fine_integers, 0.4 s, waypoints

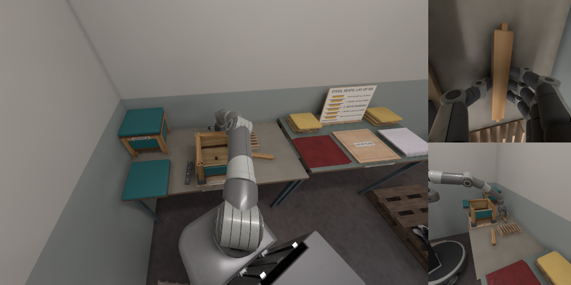R 744 -395 30, 21 -12 -97, 85 -46 24, 27, tips 0 -26 175, 30 25 177, 0 25 177, -30 24 178. Base. Head -32 49. Camera 6 116 970, 56 -34 -75, -52 -85 0
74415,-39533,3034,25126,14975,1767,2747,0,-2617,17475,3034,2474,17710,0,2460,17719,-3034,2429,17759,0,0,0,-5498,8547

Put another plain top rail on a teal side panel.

74427,-39548,4118,25121,14964,1772,1184,0,38,16324,3034,980,17235,0,977,17246,-3034,889,17239,-3,-1,2,-5469,8549
